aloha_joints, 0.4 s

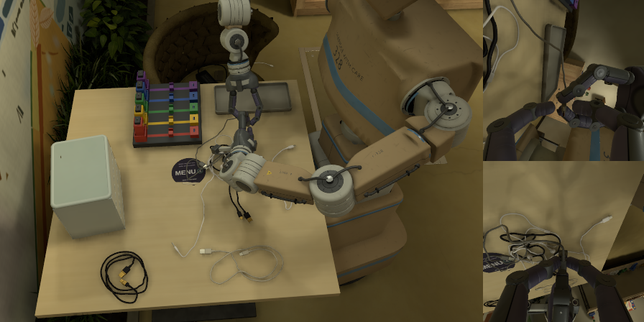R joints 107 30 -106 113 -46 10 25, 367 -58 109, -1 52 -85, -89 39 25, 4, tips 0 -11 145, 0 9 146. L joints 78 13 -96 64 -34 56 -123, 367 -57 104, -46 -85 -28, 11 -36 93, 21, tips 0 19 129, 0 -18 130. Torso joints 396. Base. Camera 685 730 1124, -20 -53 -82, -94 34 1
[1.358, 0.229, -1.668, 1.120, -0.601, 0.979, -2.140, 0.16, 0.000, 0.019, 0.129, 0.000, -0.018, 0.130, 1.861, 0.523, -1.849, 1.971, -0.795, 0.182, 0.430, 0.03, 0.000, -0.011, 0.145, 0.000, 0.009, 0.146, 0.396, 0.000, 0.000, 0.000]

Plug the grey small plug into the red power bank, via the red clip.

[1.369, 0.243, -1.675, 1.118, -0.605, 0.999, -2.143, 0.15, 0.000, 0.018, 0.129, 0.000, -0.017, 0.131, 1.861, 0.525, -1.850, 1.972, -0.795, 0.181, 0.429, 0.00, 0.000, 0.027, 0.118, 0.000, -0.039, 0.102, 0.396, 0.000, 0.000, 0.000]
